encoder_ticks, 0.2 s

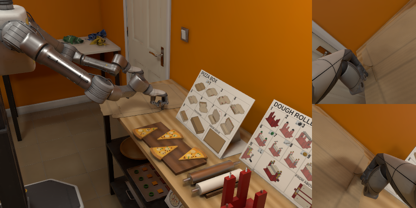R joints 45 33 -69 74 8 -52 76, 767 -197 15, 17 -9 -98, 98 -3 17, 0, tips 23 48 87, 18 54 135, 6 47 80, -11 43 71. L joints 40 27 -52 68 6 -48 56, 787 197 17, 18 8 -98, -98 5 -17, 0, tips 23 -48 87, 19 -51 134, 7 -47 80, -11 -43 71. Torso joints 892. Base. Camera 82 -1601 810, 38 81 -44, 91 -42 0
2560,2428,1266,2886,2133,1457,2915,0,23,48,87,18,54,135,6,47,80,-11,43,71,2499,2351,1458,2826,2122,1500,2687,0,23,-48,87,19,-51,134,7,-47,80,-11,-43,71,892,0,0,2048

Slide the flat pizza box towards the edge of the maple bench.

2541,2459,1255,2951,2126,1441,2924,0,22,48,87,19,52,134,7,47,80,-11,43,71,2458,2370,1467,2906,2097,1450,2710,0,23,-48,87,18,-52,135,7,-47,80,-11,-43,71,892,0,0,2048
